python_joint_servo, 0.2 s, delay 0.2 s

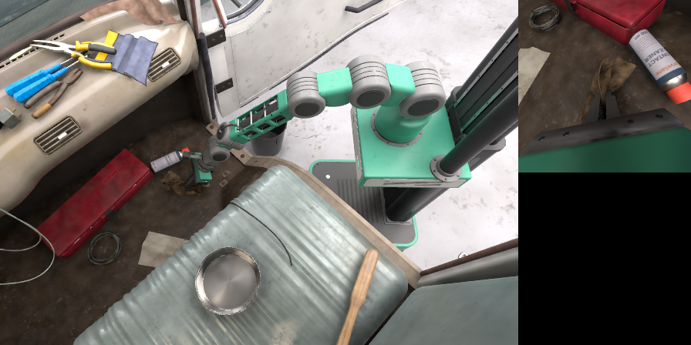R joints -4 73 18 48 -8 5 -10, 785 94 672, 58 18 -80, 29 -96 0, 8. Torso joints 541. Camera 452 592 1877, 4 -41 -91, -100 -3 -3
arm.servo_j([-0.065, 1.281, 0.307, 0.835, -0.139, 0.085, -0.174])
arm.gripper.move(0.008)
torso.move(0.541)

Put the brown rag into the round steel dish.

arm.servo_j([-0.077, 0.911, 0.385, 1.116, -0.133, 0.095, -0.163])
arm.gripper.move(0.007)
